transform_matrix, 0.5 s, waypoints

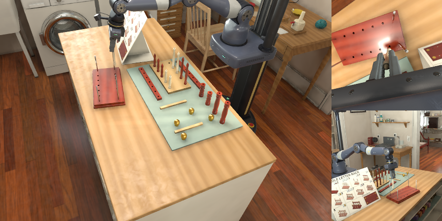R 788 -17 184, 22 -6 -97, -21 -98 1, 12. Base. Camera 1029 1100 891, -31 -63 -71, -91 41 4
matrix: 0.952 -0.211 0.224 0.788 -0.202 -0.977 -0.062 -0.017 0.232 0.013 -0.973 0.184; gripper: 0.012
base: 0.000 0.000 0.000

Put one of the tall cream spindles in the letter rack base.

matrix: 0.951 -0.211 0.225 0.789 -0.202 -0.977 -0.061 -0.019 0.233 0.012 -0.972 0.148; gripper: 0.000
